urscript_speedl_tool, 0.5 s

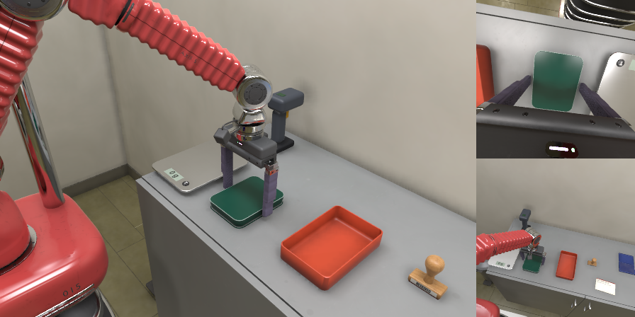R 21 564 735, -1 100 0, -66 0 75, 128. Camera 591, 0 53 85, 100 0 0

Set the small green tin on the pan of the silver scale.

speedl(in_tool([-0.002, 0.000, 0.002, 0.00, 0.00, 0.00]), a=5)
rq_move(52)
